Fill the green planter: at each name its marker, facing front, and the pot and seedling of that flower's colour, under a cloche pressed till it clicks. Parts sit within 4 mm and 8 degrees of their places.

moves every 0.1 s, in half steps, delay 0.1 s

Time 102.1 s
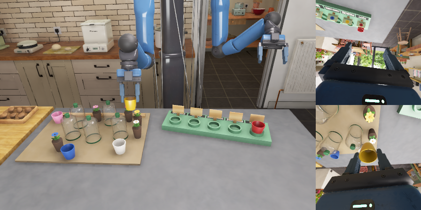C530 R474605440499594465600503505050e483589529 L631582484482567428597500476094e593590569

R602520496504496496500
R602520496504496496500
R604520496506496496500
R604518496506496496500
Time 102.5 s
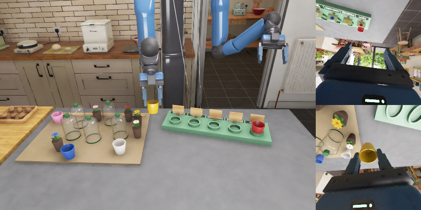C530 R497609439502595468600501508050e486589529 L631582484482567428597500476094e593590569

R602520496506496496500
R602520496506494498500
R602520496
R602518496504496498500
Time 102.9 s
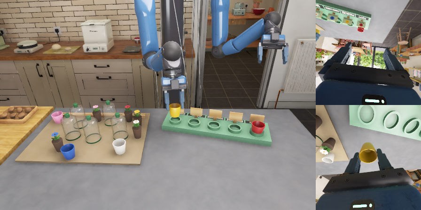C530 R519614438504596473599499511050e491588525 L631582484482567428597500476094e593590569

R602518498506496498500
R602518498506496500500
R602520496504496500500
R602520494504496500500
